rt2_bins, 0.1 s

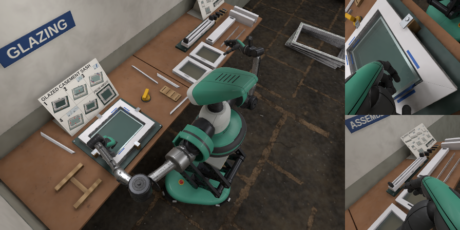R 253 -527 303, 78 35 -52, 41 -91 0, 96, tips 15 -12 123, 21 106 124, 4 106 125, -13 107 122, -28 104 102. L 466 414 69, 13 30 -94, -2 95 30, 31, tips 16 -15 108, 16 -79 109, 7 -44 74, -10 -40 66, -22 -39 59. Base. Camera -78 657 1263, 27 -47 -84, -82 -57 5

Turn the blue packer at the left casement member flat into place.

0 128 128 128 128 128 128 0 128 128 128 128 128 128 128 128 128 128 128 128 128 128 128 127 133 133 128 128 128 171 128 128 128 128 128 128 128 128 128 128 128 128 128 128 128 128 128 128
